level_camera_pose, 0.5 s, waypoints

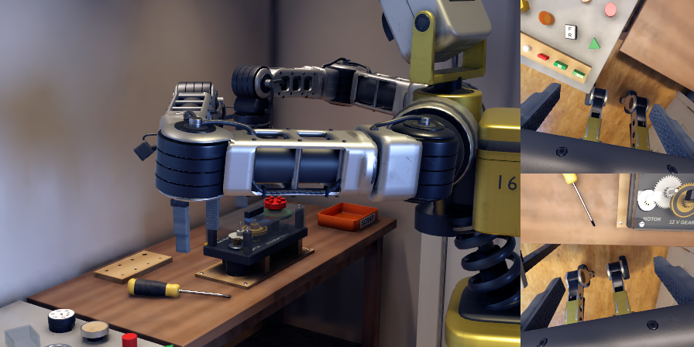R -14 389 1453, 0 100 0, 32 0 95, 110. L -98 389 1206, 0 100 0, 32 0 95, 110. Base. Camera 600, 0 24 97, 100 0 0
R496597613500600500532500595110 L476597552500600500532500595110 B500500500

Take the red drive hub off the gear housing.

B512500461
